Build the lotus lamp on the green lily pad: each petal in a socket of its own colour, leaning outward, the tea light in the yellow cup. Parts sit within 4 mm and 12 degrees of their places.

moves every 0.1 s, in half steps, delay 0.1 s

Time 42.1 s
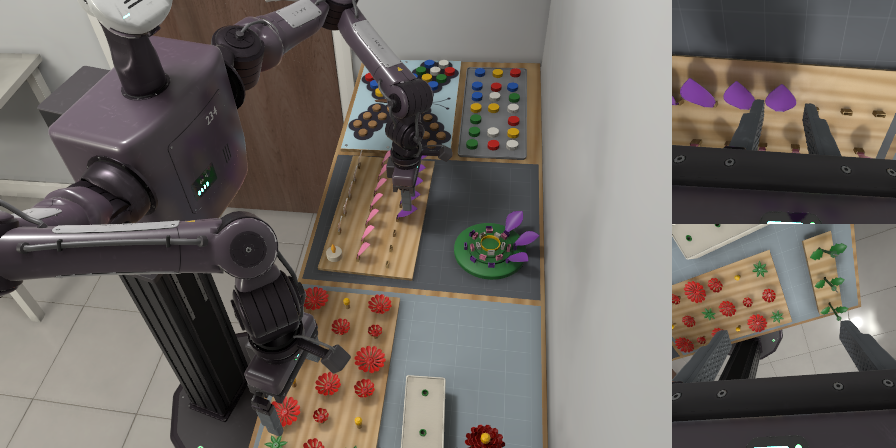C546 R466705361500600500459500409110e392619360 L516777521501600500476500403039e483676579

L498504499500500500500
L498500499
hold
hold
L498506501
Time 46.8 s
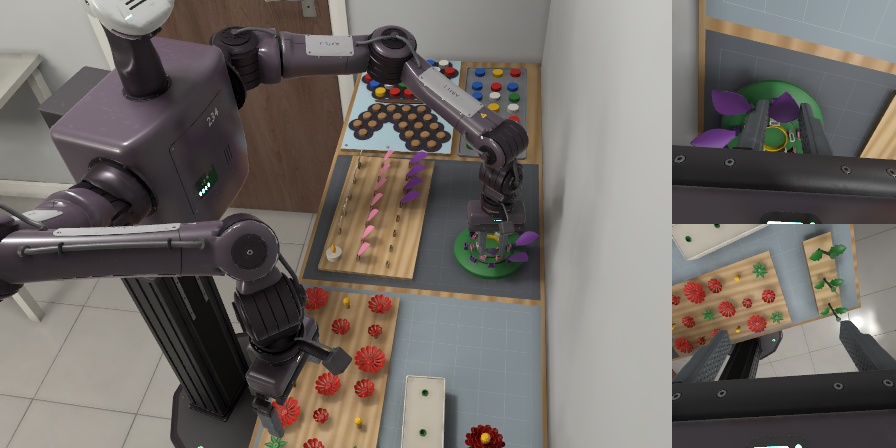C546 R466706360500600500459500409110e391619360 L559775475497600494400497509030e510679527

L497504503
L497502503500500500500
hold
hold
L498506501
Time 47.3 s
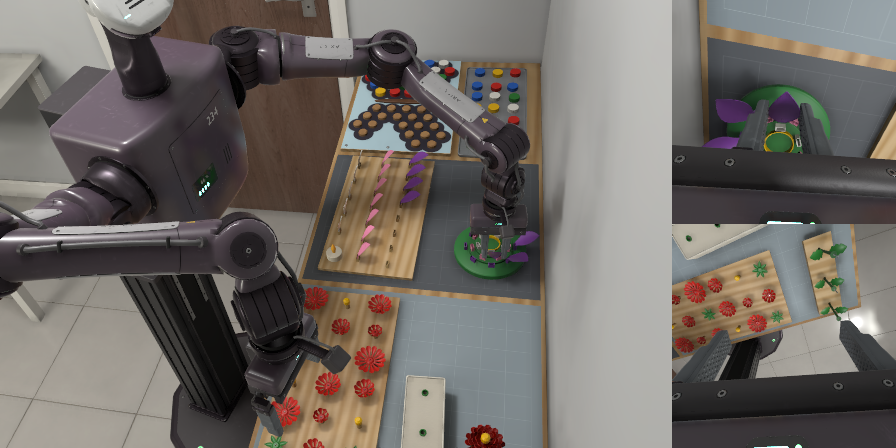C546 R466706361500600500459500409110e391619360 L559777475498600493401498511030e510680526

L498514501502502501500
L498520501502502499500
L496522501
L498520501
L498514501
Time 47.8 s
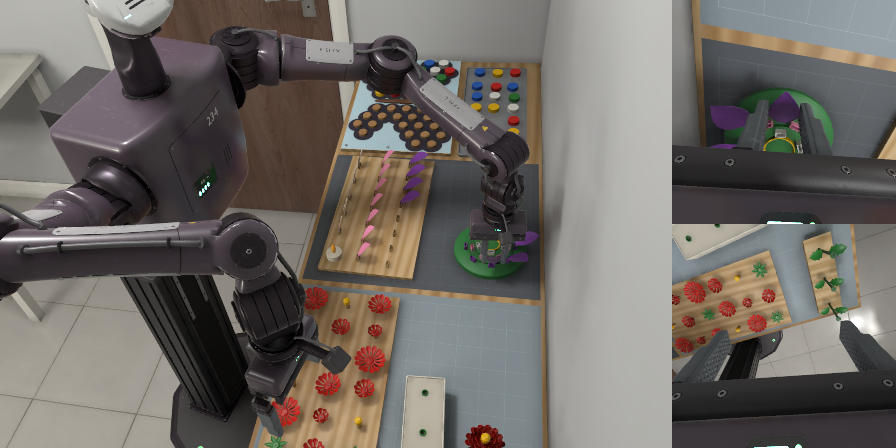C546 R466706360500600500459500409110e391619360 L559781474498600495401499512030e510682524

L497512503
L497512503
L498508501
L498504501
hold
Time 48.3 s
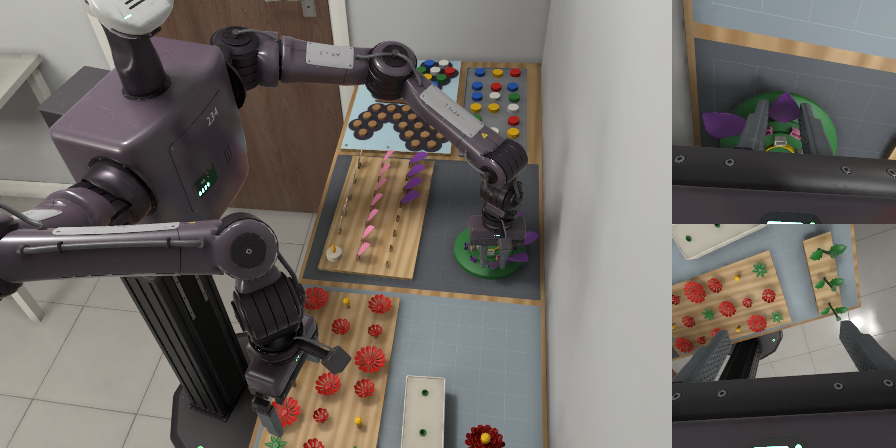C546 R466706361500600500459500409110e391619360 L559785475498600495401499512030e509684522

hold
hold
L498498501500500500510
L498498501500500500509
hold
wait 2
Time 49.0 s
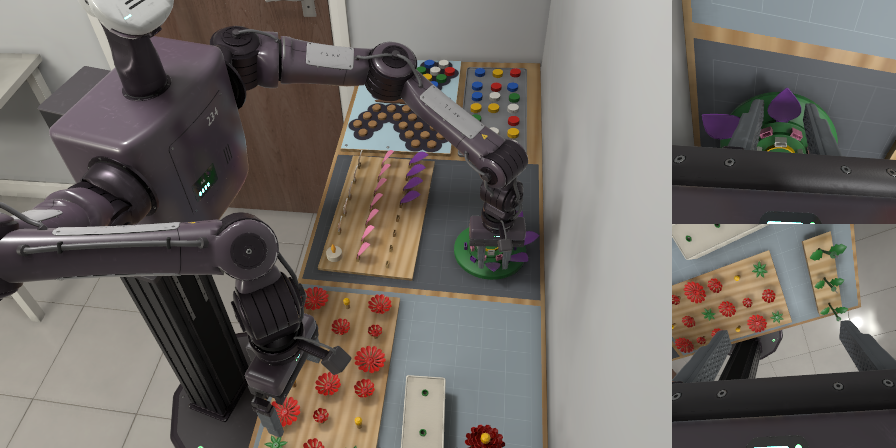C546 R466706360500600500459500409110e391619360 L559785475498600495401499512040e509684522

hold
L498492501
L498482501
L494472505500498500500
L491466510500494500500
L480470527500482500500e501482540
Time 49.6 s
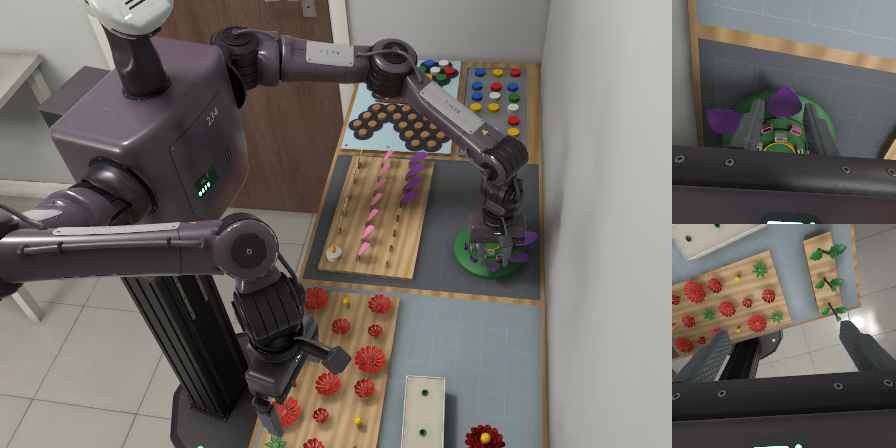C546 R466706360500600500459500409110e391619360 L559782475498600495401499512039e510683524

L465484550500466500500
L449496575502450501500
L435500594502436501500
L429500602502428501500
L426500605504424501500
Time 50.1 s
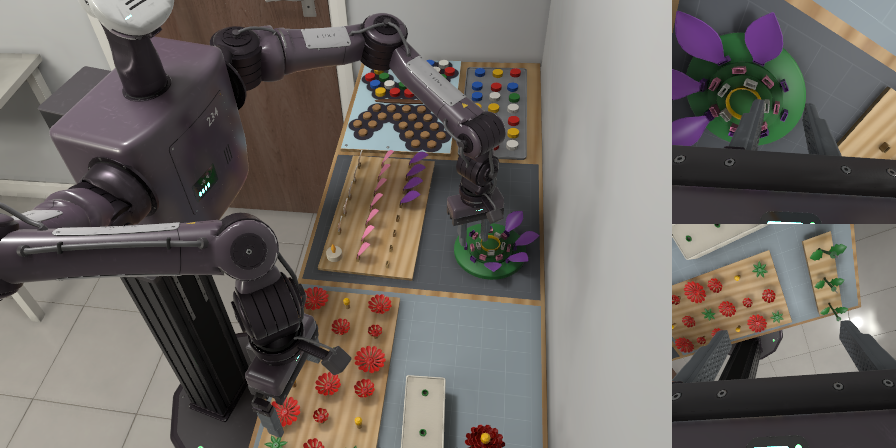C546 R466706360500600500459500409110e391619360 L548778490500600496404499473039e505681547

L426500603503424503500
L426500603501426502500e440482585
L427500602501428502500
L431498594501430502500
L442500579501442502500
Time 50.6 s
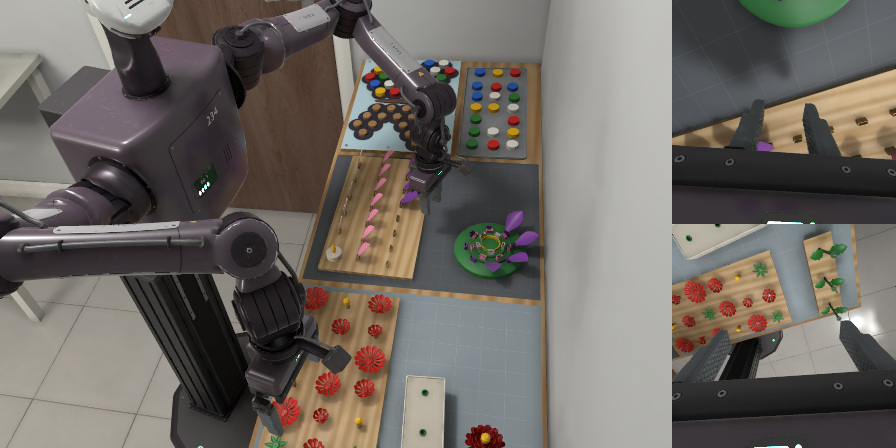C546 R466705361500600500459500409110e392619360 L526778522501600499451500413039e483676578

L459500555501460502500
L476502531501478502500
L490502512500490500500
L495500503
hold
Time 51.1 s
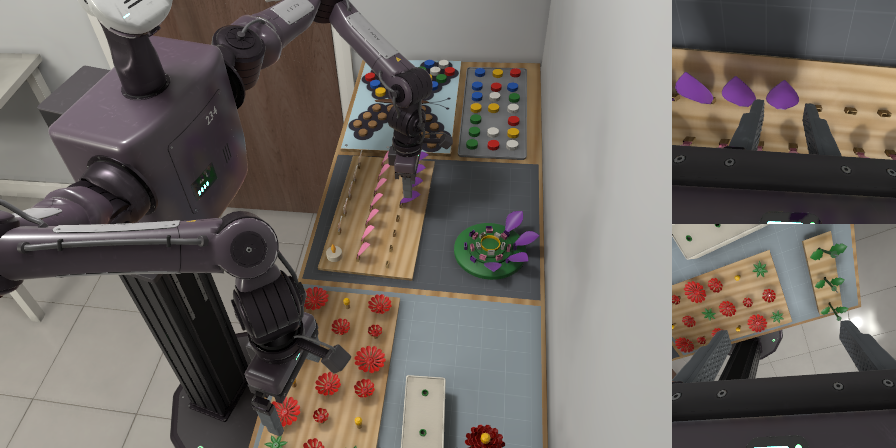C546 R466706361500600500459500409110e392619360 L518779533500600500477500403039e477673583

hold
hold
hold
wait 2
L501500498
hold
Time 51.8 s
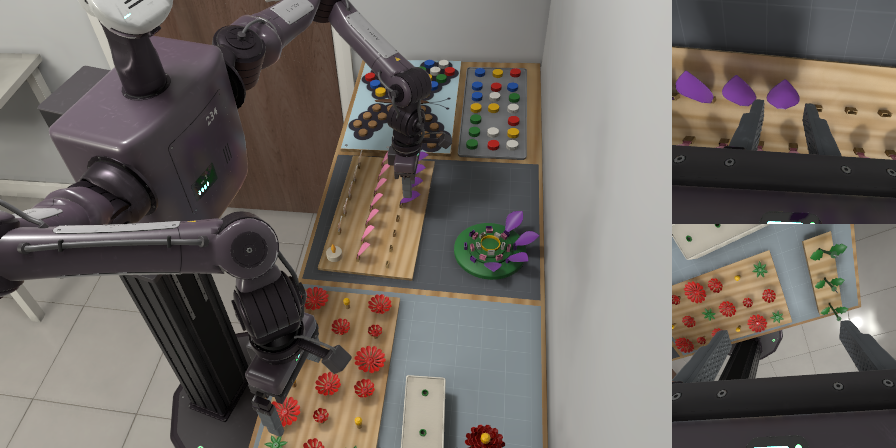C546 R466706361500600500459500409110e392619360 L518779533500600500477500403039e477673583

hold
L498498499
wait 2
L498506501
L498514501
L498520501
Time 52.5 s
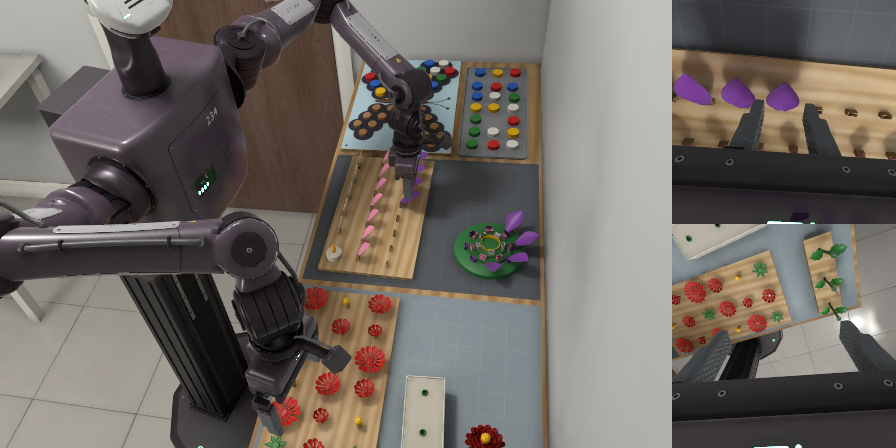C546 R466705361500600500459500409110e392619360 L519780533500600500477500403039e477674583

L498524501502500501500
L498522499
L498516499500500500500
L498510501
L498506499500500500496
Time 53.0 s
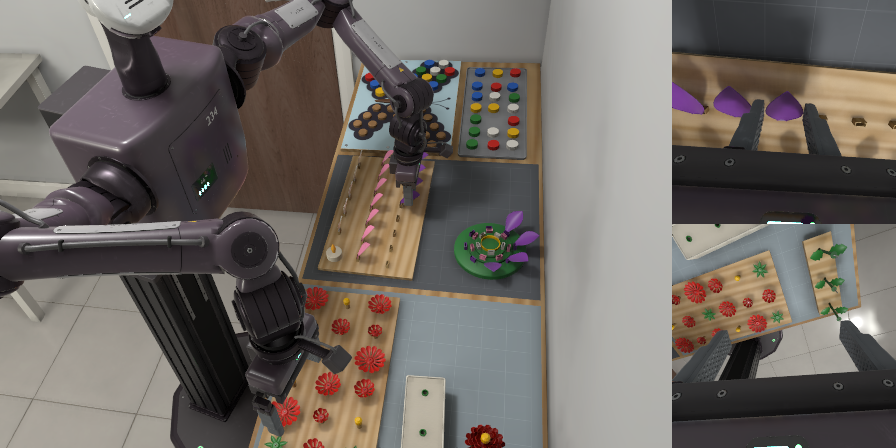C546 R466706361500600500459500409110e392619360 L519786533500600500477500403039e479676581

L498502499
L498500499
L498500499
hold
L498498499500500500496
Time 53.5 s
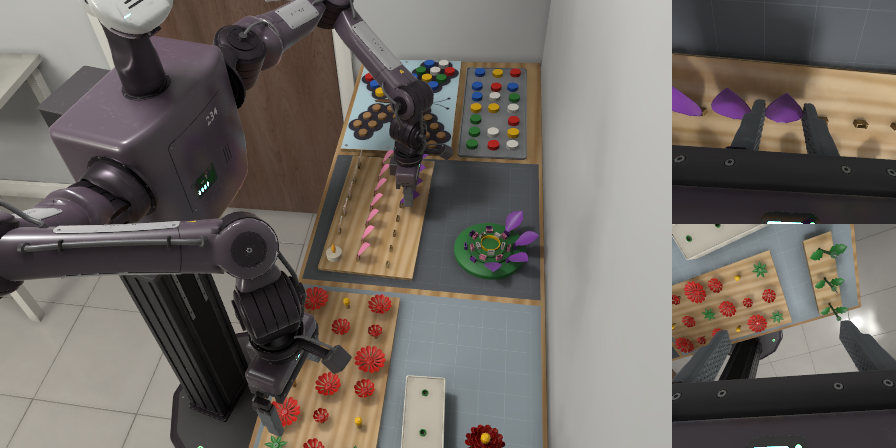C546 R466705361500600500459500409110e392619360 L519787533500600500477500403037e480676581

hold
hold
L498498499500500500496
L498496499
L498496499500500500496
L498496501500500500506
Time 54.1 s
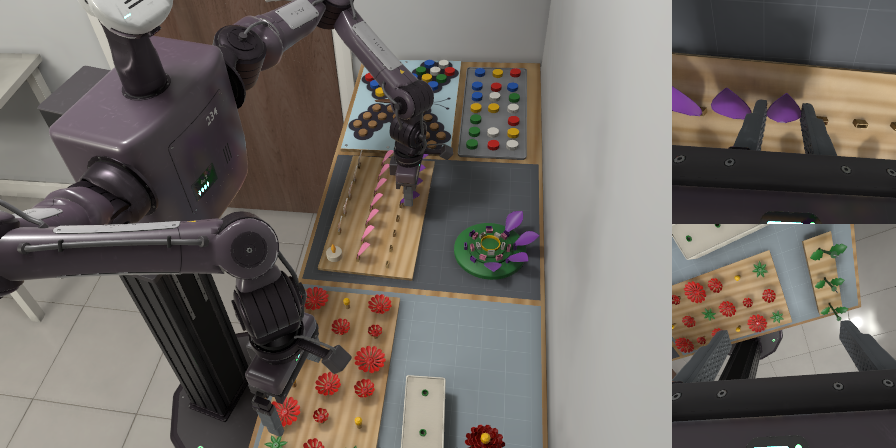C546 R466706361500600500459500409110e392619360 L519787533499600500477500403033e480676581

L498498501501500498506
L498498499501500498506
hold
L498498499498500499506
hold
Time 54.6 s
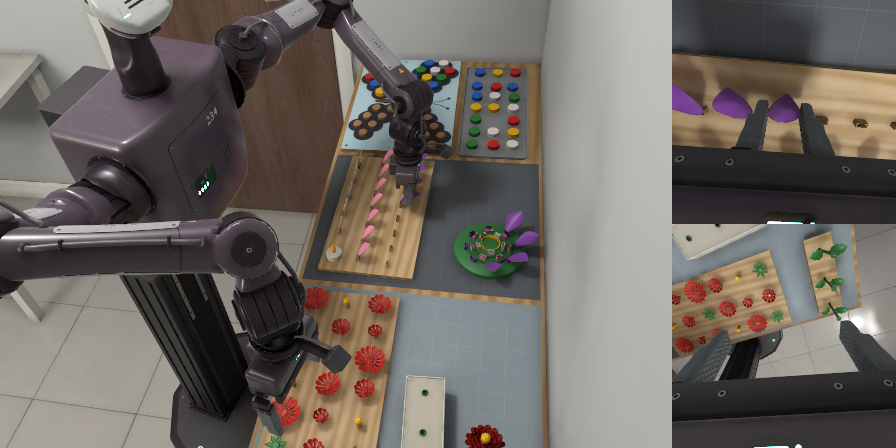C546 R466705361500600500459500409110e392619360 L519786533500600501477501403031e479676581

L498498499500500500500
L498498499500500500506
hold
L498488501
L498472499
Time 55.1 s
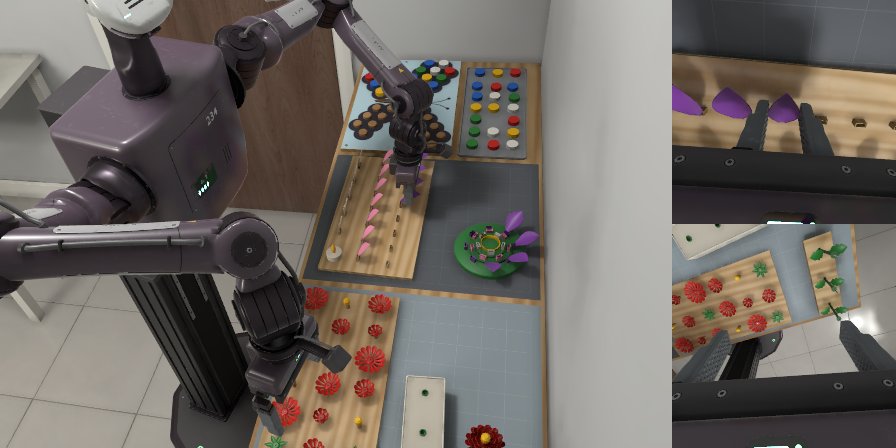C546 R466706361500600500459500409110e392619360 L519786533500600500477500403030e479676581

L499452496500506500500
L503438490502514501500
L512452474500532500500
L523476457498554499500
L532492439498574499500
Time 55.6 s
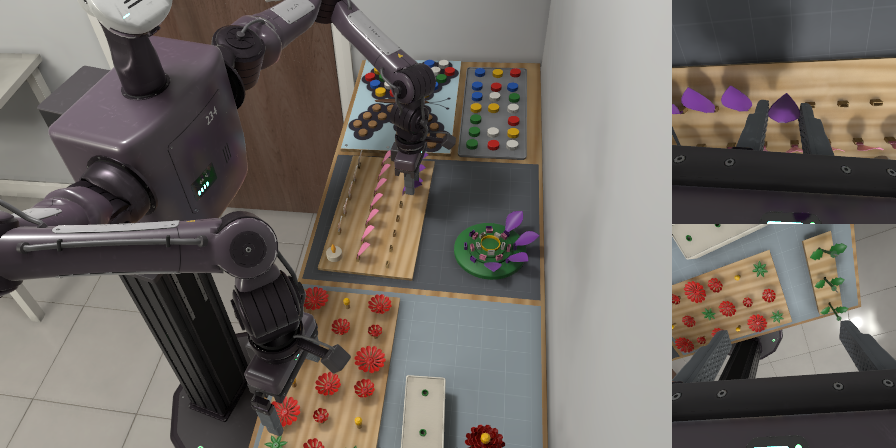C546 R466705361500600500459500409110e392619360 L521774529500600499459499409030e478673582

L538496426499588498500e558512450
L539498424499594498500
L541498424497596497500
L537498423496596499500
L537496423496596501500
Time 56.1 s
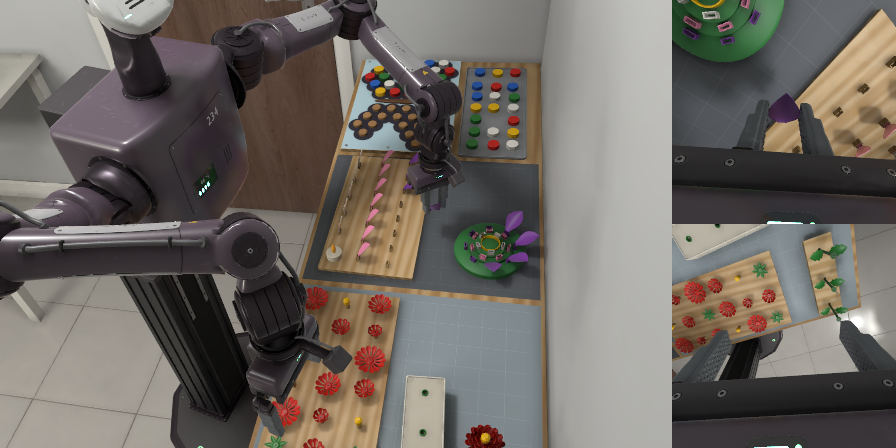C546 R466706361500600500459500409110e392619360 L532774509500600497404499472030e492677569

L539498424498596501500
L538498426498596499500e548498414
L535498429498592501500e543494410
L534500435498584501500e534496412
L524506453498564499500e526498426
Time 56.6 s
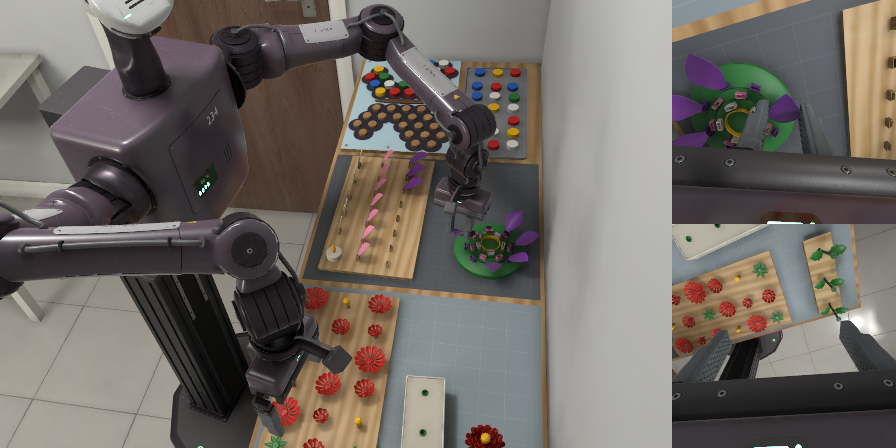C546 R466706361500600500459500409110e392619360 L543774488494600497419497559030e505678548

L515510471498540499500
L506510487498520499500
L501510498500508500500
hold
hold
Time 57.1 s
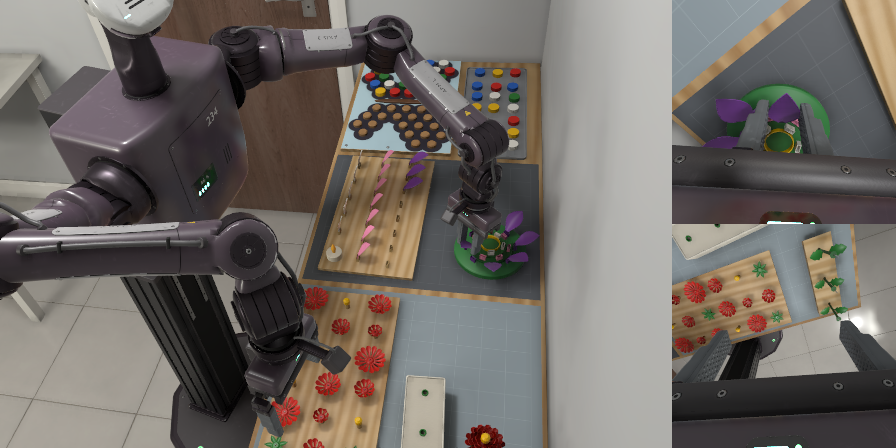C546 R466706361500600500459500409110e391619360 L547777482493600498438497579030e509678537

hold
hold
hold
L495498503
hold
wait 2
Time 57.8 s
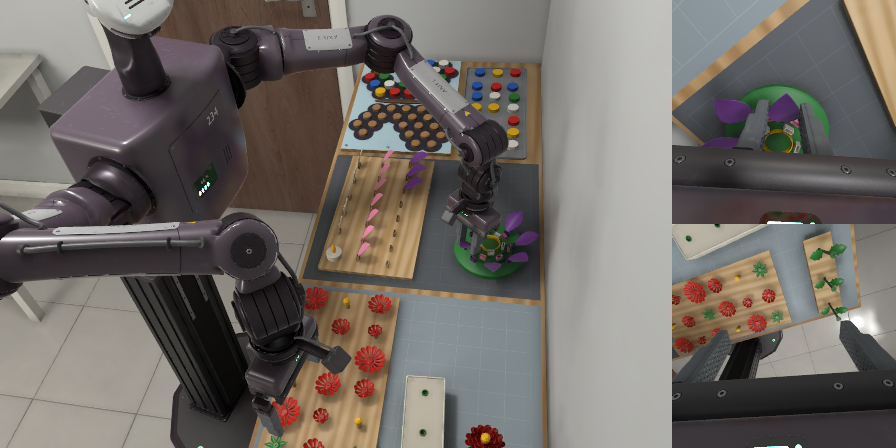C546 R466706361500600500459500409110e392619360 L546777482493600498438497579030e509678537

L498508501501500498500
L498516501501500496500
L498520499502500494500
L496520499
L496518501
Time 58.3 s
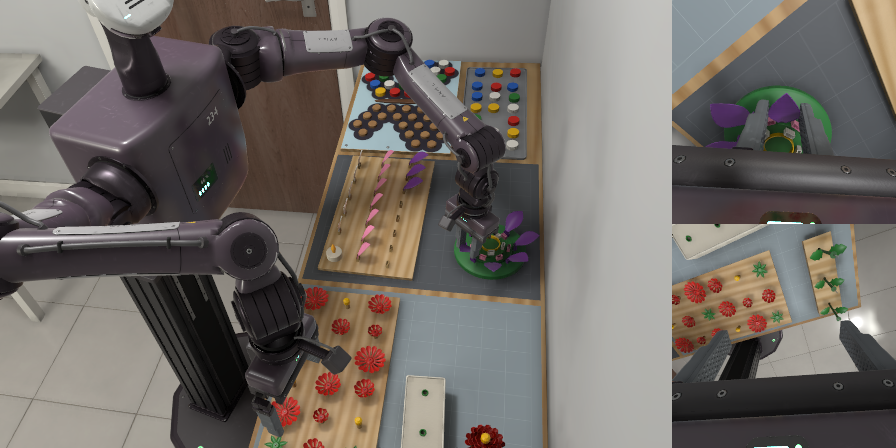C546 R466706361500600500459500409110e392619360 L546780482496600499438498579030e509679536

L498514501
L500512500
L500510500
L498508501
L497506503
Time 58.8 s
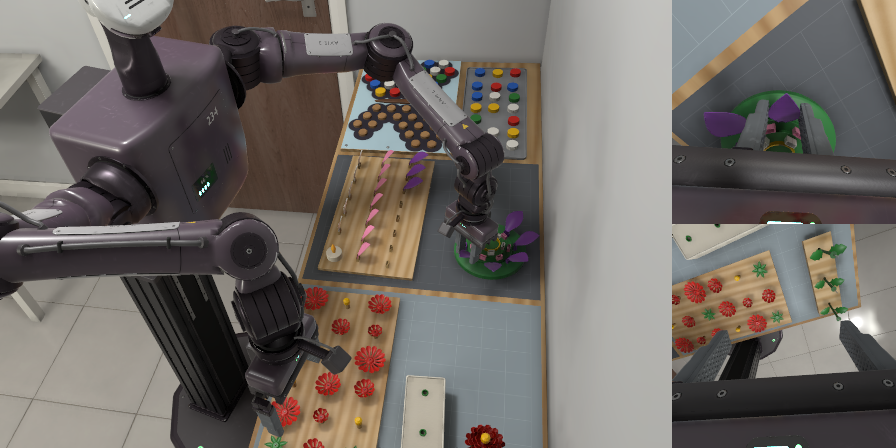C546 R466706360500600500459500409110e392619360 L546785482496600499438498579030e508682535

hold
hold
hold
L498498501500502500510
L498498501500502500509
hold
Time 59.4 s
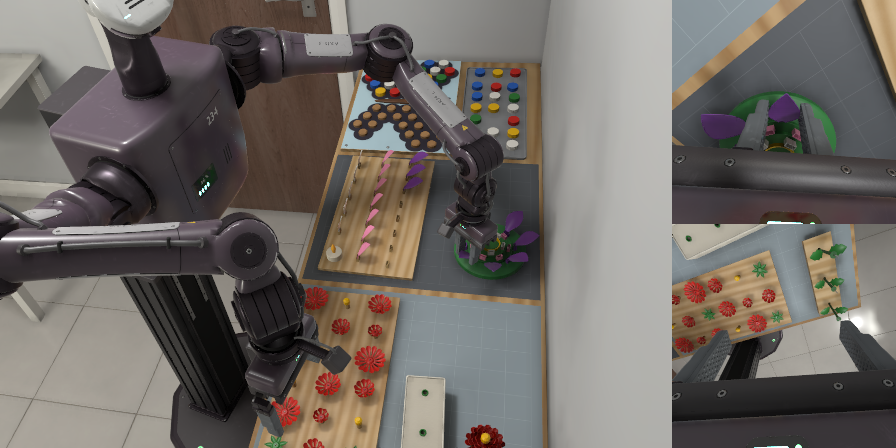C546 R466706361500600500459500409110e392619360 L546785482496600499439498579030e508682535

hold
hold
hold
L498492499
L498484501
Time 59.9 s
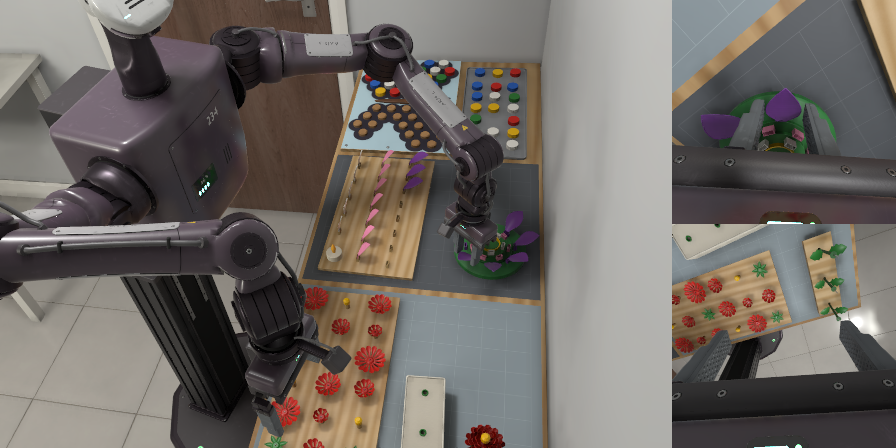C546 R466706361500600500459500409110e392619360 L546785482496600499439498579039e508682535

L496474505500496500500
L495466509500492500500
L491470522501478498500
L481486544501456498500
L473498565500434500500
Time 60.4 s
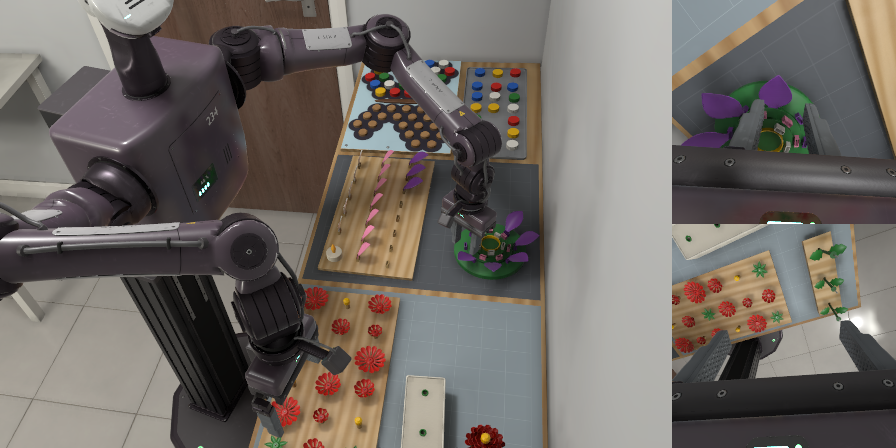C546 R466706360500600500459500409110e392619360 L545778486497600499429498570039e508679540

L468500582500416500500
L463500591501408498500
L462500595501406498500e453492582
L462498595500404500500e452486573
L462498593502402501500
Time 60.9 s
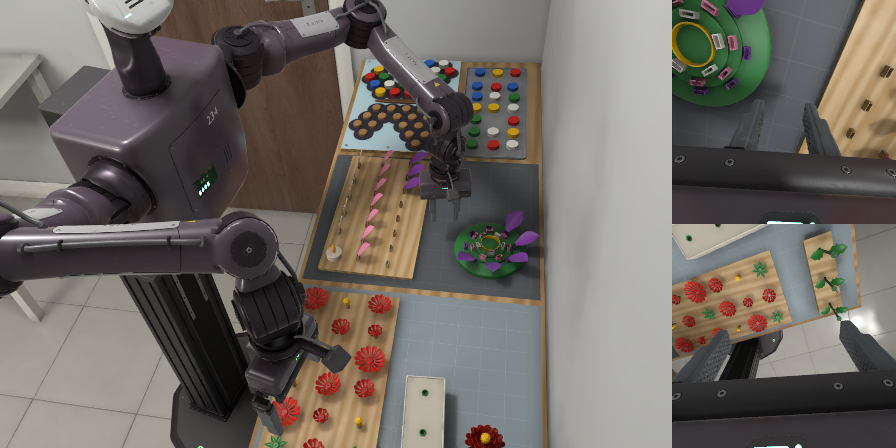C546 R466705361500600500459500409110e392619360 L535779510500600498400499494039e497679563

L462500593502404501500
L460500595502404501500
L463498591502406501500
L465498586501412502500
L469500570499426502500
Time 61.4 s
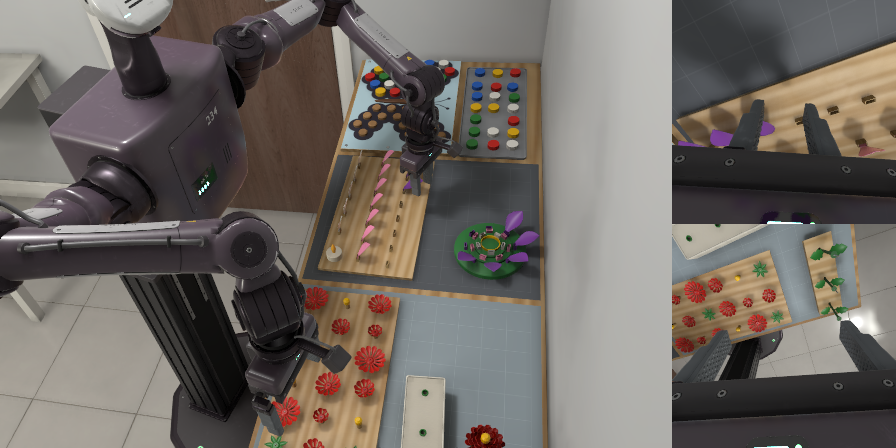C546 R466705361500600500459500409110e392619360 L525778535501600500445500417039e480675581

L477502550500448500500
L487502530502470501500
L494500513500488500500
L498500501500496500500
hold
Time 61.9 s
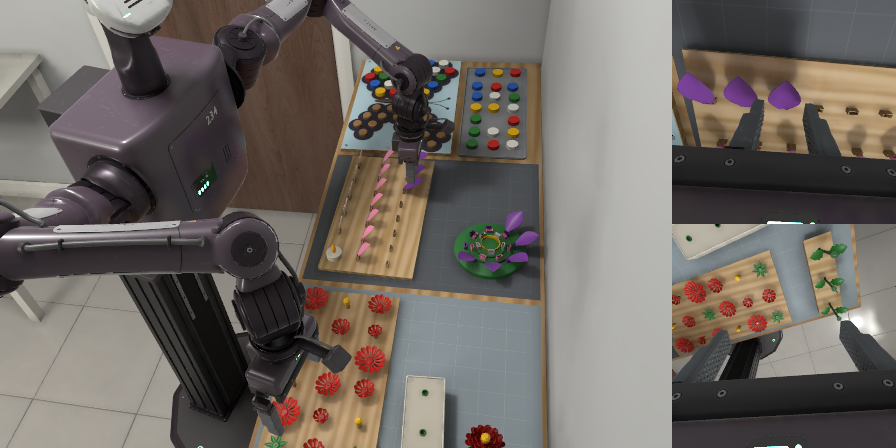C546 R466706361500600500459500409110e392619360 L521779545500600500477500403039e472671586

hold
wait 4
L499498498
hold
hold
hold
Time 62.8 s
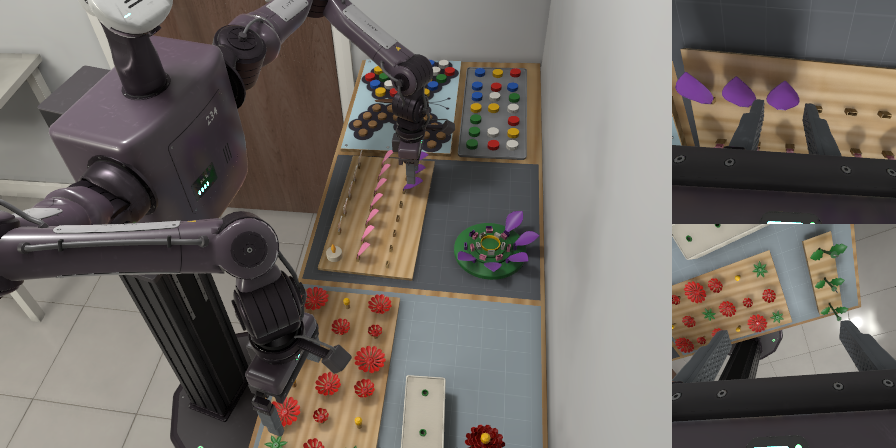C546 R466705361500600500459500409110e392619360 L521779545500600500477500403039e473671586

L496506501
L498514501
L498520499
L498524499
L498522499
